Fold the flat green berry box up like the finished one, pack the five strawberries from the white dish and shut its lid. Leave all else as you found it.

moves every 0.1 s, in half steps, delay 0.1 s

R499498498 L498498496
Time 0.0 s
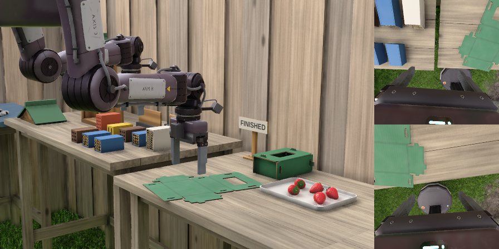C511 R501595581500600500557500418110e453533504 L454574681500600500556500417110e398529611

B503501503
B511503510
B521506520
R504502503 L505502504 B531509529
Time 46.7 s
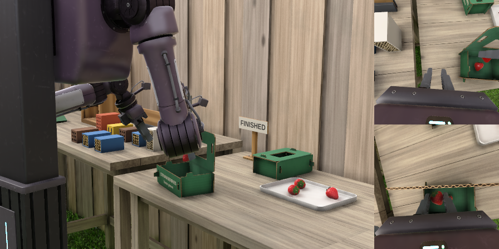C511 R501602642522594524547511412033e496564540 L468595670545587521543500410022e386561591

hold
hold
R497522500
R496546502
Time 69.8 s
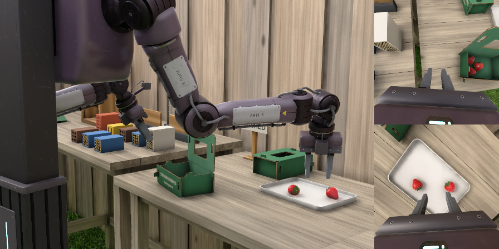C511 R597608607501598518600501490046e513553567 L469595670545587521543500410022e386561591

R537502508498492499500
R513500502
hold
hold
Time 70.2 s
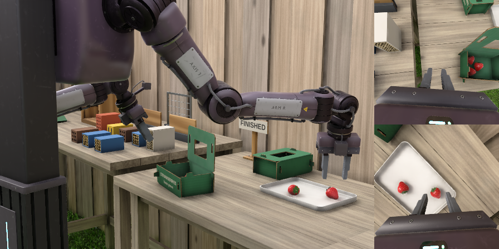C511 R605609609500598518600501495046e519549568 L469595670545587521543500410022e386561591

hold
hold
hold
R494496501
hold
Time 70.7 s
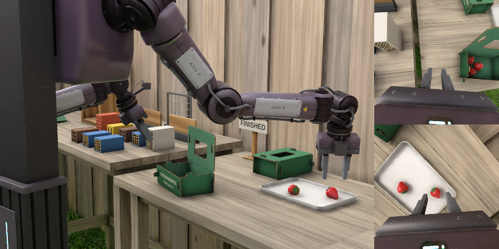C511 R605609609500598518600500495046e519549568 L469595670545587521543500410022e386561591

hold
hold
R496518499498496499500
R494538498498494499497
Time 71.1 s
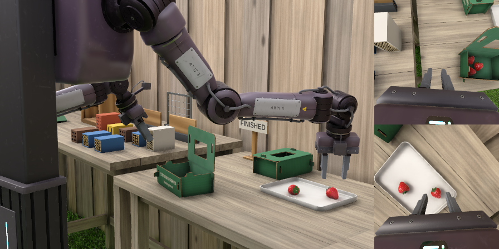C511 R604611609500599517600500496046e519549567 L469595670545587521543500410022e386561591

R494546498500492500500
R494542498501492498500
R496530499
R496520499500500500497
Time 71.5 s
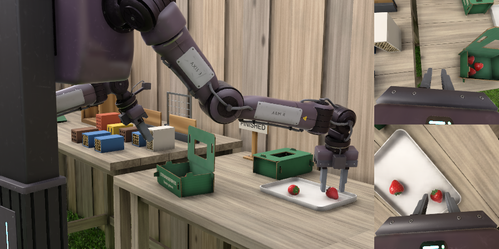C511 R604620608500599517600500501043e520548566 L469595670545587521543500410022e386561591

R497508500500500500500
hold
hold
R497496500500500500497
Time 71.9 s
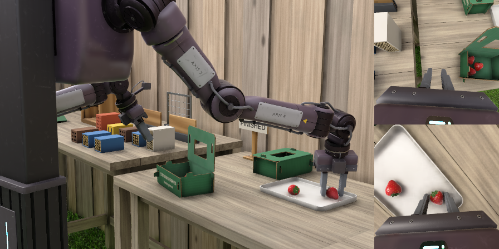C511 R604622609500599517600500501040e521548567 L469595670545587521543500410022e386561591

R496498499500500500496
hold
R497498500500500500497
R497496500
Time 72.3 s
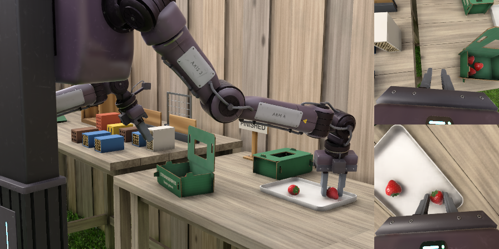C511 R603622609500599517600500501033e521548567 L469595670545587521543500410022e386561591

hold
hold
hold
R498472499
R496446499
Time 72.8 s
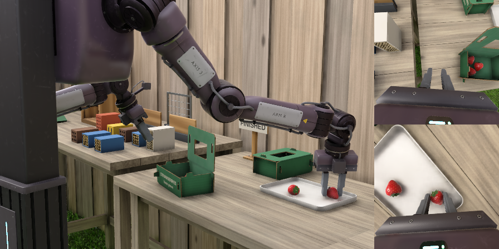C511 R603621608499599517600500501033e521548567 L469595670545587521543500410022e386561591

R482434497501504498500
R462436494501506498500
R433454489500512500500
R409476484502518501500
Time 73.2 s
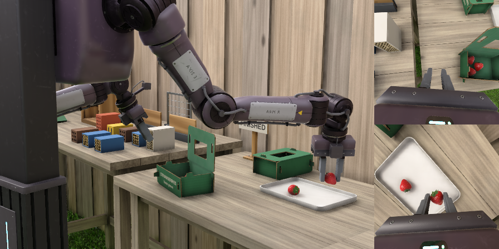C511 R598608608501598518600499497033e510555566 L469595670545587521543500410022e386561591

R398490482503520500500
R396492481503522500500
R396492481502522501500
R396492481502520501500
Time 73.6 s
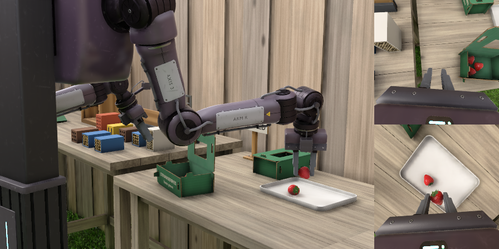C511 R577605604505598519598499481033e487564560 L469595670545587521543500410022e386561591

R396492481502520501500
R398492482503522500500
R397492484503522500500
R398492485503524500500
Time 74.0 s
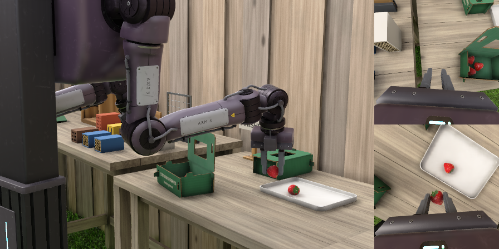C511 R554603600508598520594499466033e466565549 L469595670545587521543500410022e386561591

R400494486503526500500e437486412
R400494489503528500500e453480396
R402494493504530498500e481474383
R406494501504532498500
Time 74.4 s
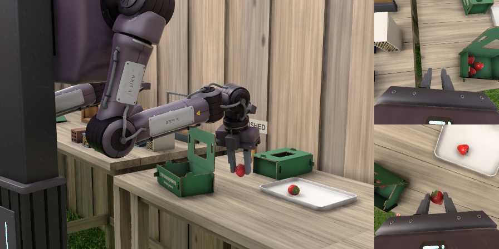C511 R532602597514597520585499447033e456561525 L468595670545587521543499410022e386561591

R414494520506534499500
R426498541506534499500
R443502565506534499500
R463504582506534499500
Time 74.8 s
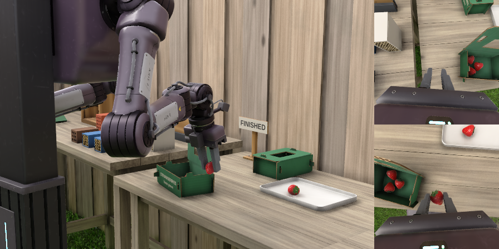C511 R513601603520596519568500427033e486557509 L468594670545587521543500410022e387561591

R477502596506532499500
R483500598503528500500
R487498580503522500500
R491496558504516498500
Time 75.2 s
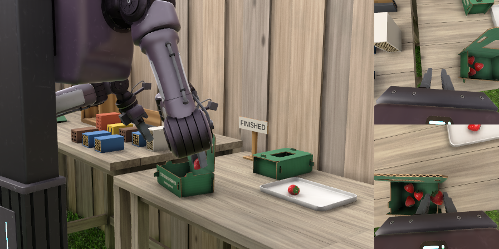C511 R509602623525595516549502413033e503560529 L469595671545587521543500410022e386561591

R497496530
hold
R500498500502500501500
hold
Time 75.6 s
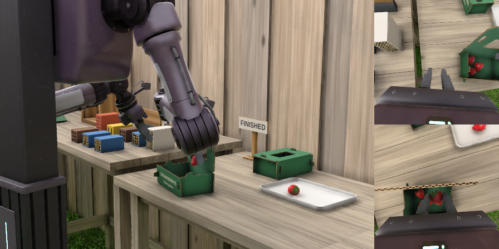C511 R508602628527595516545503411033e504560533 L468595670545587521543500410022e386561591

R500502500500500500500
R501524498497500498500
R502544497492502497500
R505550496492502497500
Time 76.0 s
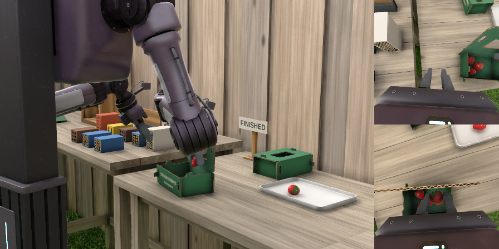C511 R508606628527595514544501410033e503561534 L468595670545587521543500410022e386561591

R505548496492502497500
R504544495494502495500
R504536495494504495500
R504532495494504498500
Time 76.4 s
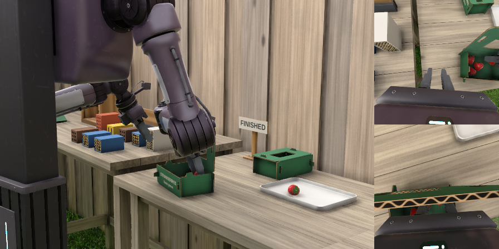C511 R509617628530595508542494410033e503561536 L469595670545587521543500410022e386561591

R502528497494502498506
R500516497
R501504498
hold
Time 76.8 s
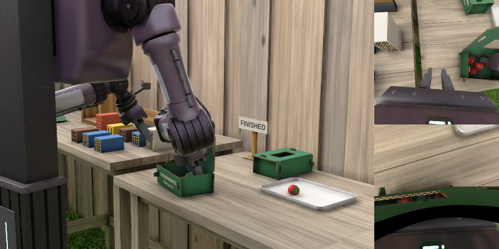C511 R510622627532595504541491409033e502562537 L469595670545587521543500410022e386561591

hold
hold
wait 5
R500500497
hold
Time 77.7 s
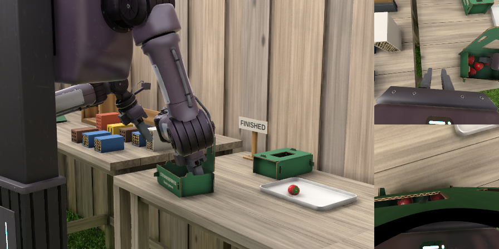C511 R510622627532595504541491409039e502562537 L469595670545587521543500410022e386561591

hold
hold
R494474501504498501500
R492446504509496504500
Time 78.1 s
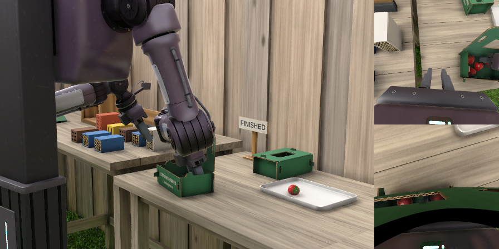C511 R510620627531595506541492409039e503561536 L469595670545587521543500410022e386561591

R490428503512494507500
R490422497515492507506
R493438462509484504500
R497462425502476504500
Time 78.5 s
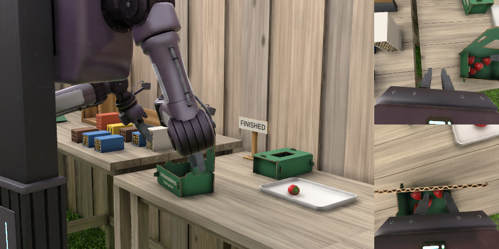C511 R508605624526595517549502413039e502560528 L468595670545587521543499410022e386561591

R500480404499470502500
R502490401497468500500
R514494412496468502500
R531496430494468501500
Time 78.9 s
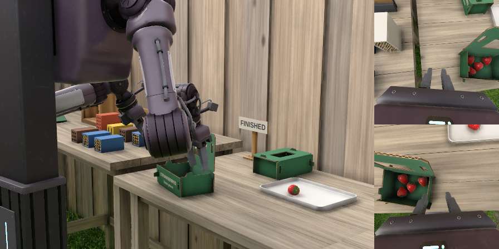C511 R510601604519596521568502427045e481556506 L469594670545587521543500410022e387561591

R552498452494466498500
R568502474496466499500
R580506493493468502500
R592508512493468502500e501536627
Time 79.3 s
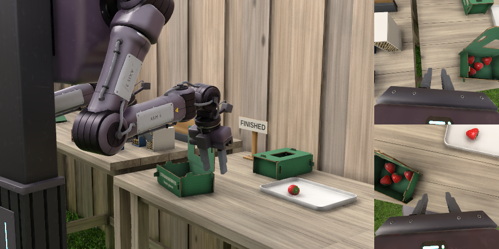C511 R524602597513597521584500446045e453559523 L468595670545587521543499410022e387561592

R596508523496466502500e542534617
R593508526496466502500e564526601
R593508530497466500500e577518587
R591510532497466500500
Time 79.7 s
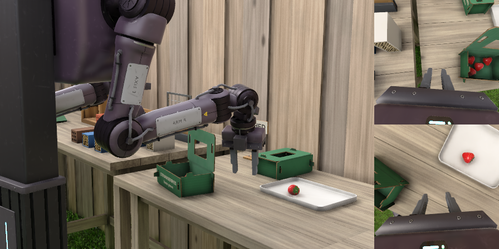C511 R546604603506598521595501470045e465565547 L469595670545587521543500410022e386561591

R590512533497466500500
R590512533496466499500
R589512535497466498500
R587512534498468499500
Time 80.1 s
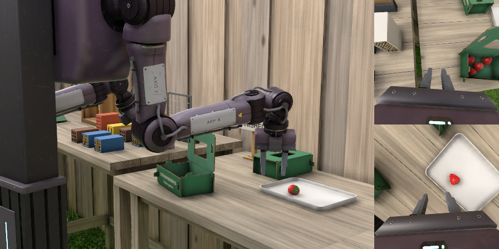C511 R566607610500598518600501497045e485564561 L469595670545587521543500410022e386561591

R569508528498474499500
R548504519498482499500
R524502508498490499500
R506498502
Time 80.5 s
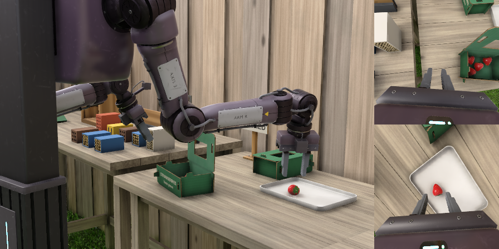C511 R578609615497599517599501512045e498559566 L469595670545587521543500410022e386561591

hold
R497498500
R497502500
R496518499501506498500
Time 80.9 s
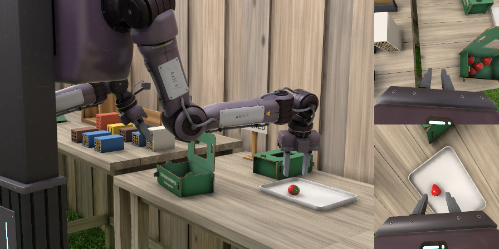C511 R578609615497599517599501512045e498559566 L469595670545587521543500410022e386561591

R493536500501512498497
R493546500501514498500
R493544502500512497500
R494534501
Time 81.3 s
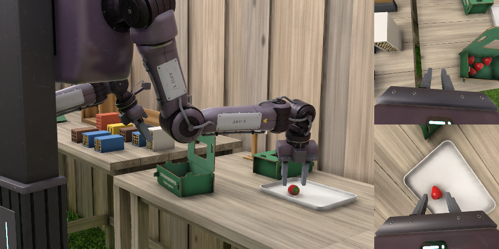C511 R577619615500598517600500502045e496560565 L469595670545587521543500410022e386561591

R496522499500502500500
R498512499500502500497
hold
hold
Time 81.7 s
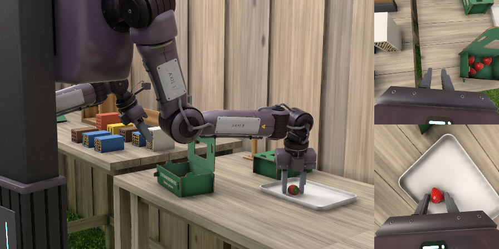C511 R577622615500599517600499501039e496560565 L469595670545587521543500410022e386561591

R498496499500500500497
hold
R498498499500500500497
hold
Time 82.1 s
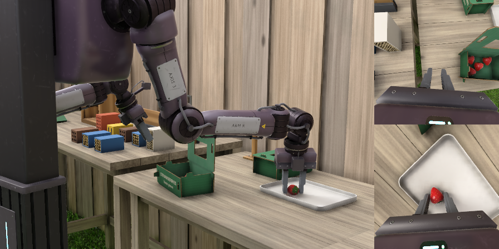C511 R577622615500599517600500501033e496560565 L469595670545587521543500410022e386561591

hold
hold
R498472499
R496446499
R482434494501504498500
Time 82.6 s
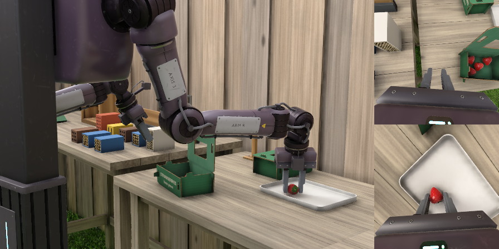C511 R577618615500599517600499501033e496561565 L469595670545587521543500410022e386561591

R465436486503512500500
R439452474503520500500
R417472464503528500500
R405484460503532500500
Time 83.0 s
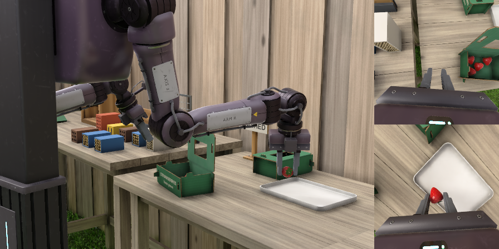C511 R567606611503598519599499489033e483564558 L469595670545587521543500410022e386561591

R403486462503532500500
R402488463504532501500
R403490466504534501500
R403492469504534498500
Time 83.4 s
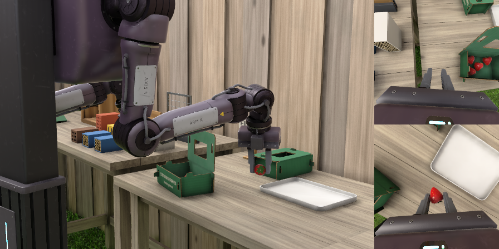C511 R546603603509598520594499465033e464565542 L468595670545587521543500410022e386561591

R403492472504532498500
R403492476504532498500
R404492484504532498500
R409496501504530501500
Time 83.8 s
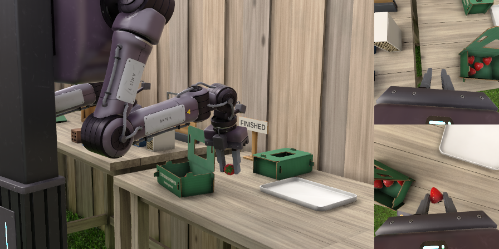C511 R525602597516597520582498442033e460558515 L468595670545587521543499410022e386561591

R414498517504530501500
R423500542503532502500e676488470
R434502563502534504500e660504541
R448504578499534504500
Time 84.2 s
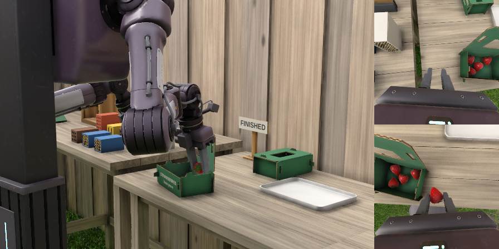C511 R506602603520596518565501424033e495555508 L469595670545587521543500410022e386561592

R455502589499532504500
R463500582502526504500
R473498562502518501500
R485498536502510501500
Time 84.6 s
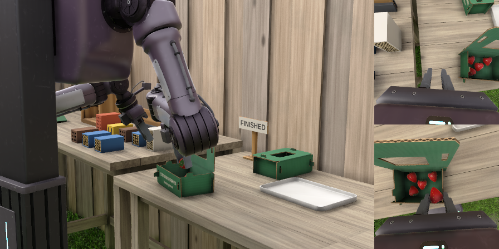C511 R497603620521597513547502412033e504559528 L469595671545587521543499410022e386561591

hold
hold
R500498500
hold
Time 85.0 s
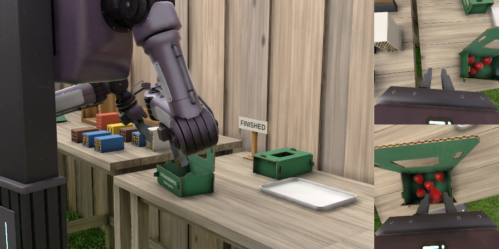C511 R496603623521597513544503410033e504560530 L469595670545587521543500410022e386561591

hold
hold
hold
hold
R500512497494500505500
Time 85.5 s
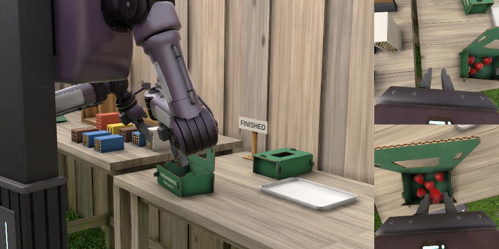C511 R496603623521597513544503410033e504560530 L469595670545587521543500410022e386561591

R501528496489502512500
R499536494486502515500
R499538492485500513500
R499538492487500510500
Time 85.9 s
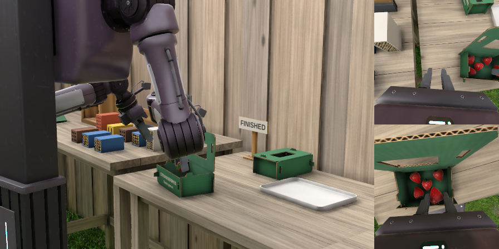C511 R496609622512599505544499410033e492564532 L468595670545587521543500410022e386561591

R499536492489500504500
R498534493493500500500
R499532494494502498500
R499528494494502498500
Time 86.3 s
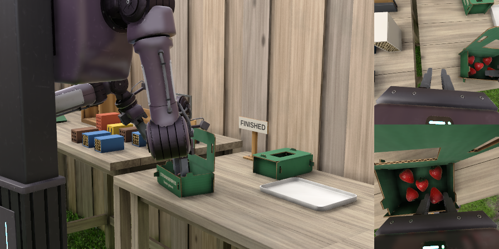C511 R496617621509600497544493410033e489564534 L468595670545587521543500410022e386561591

R499524494495500496506
R498516496
hold
hold
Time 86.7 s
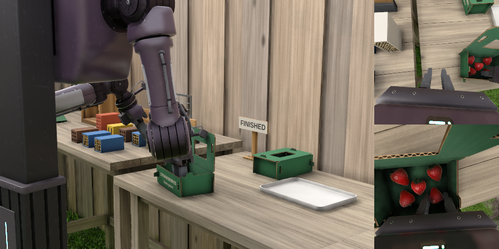C511 R496622620511599494543490410039e490565535 L468595670545587521543500410022e386561591

hold
hold
hold
R499476502503500502500 L499512474
R499450504509500504500 L502526448
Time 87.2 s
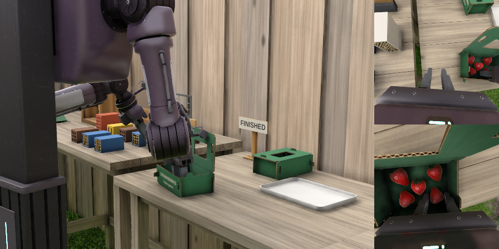C511 R496620621510599495543491410039e490564535 L469596668545587521543499410022e383561592

R498438509514498498500 L500536427
R500434510520498490477 L501544413
R506430509525498484500 L500548407
R511426506525496481500 L501548410e446484562
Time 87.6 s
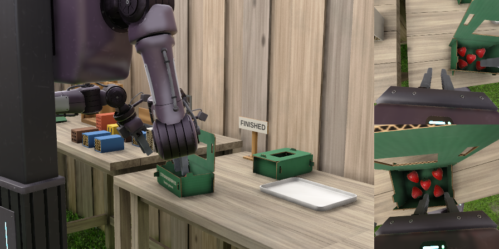C511 R496605623516598510544502410039e497562530 L469605651545587521543500410022e359558607

R520418500522496484500 L501538426e475492536
R526410495522496491500 L500528447e490498520
R529406495522496491500 L499512472
R531408496520496490500
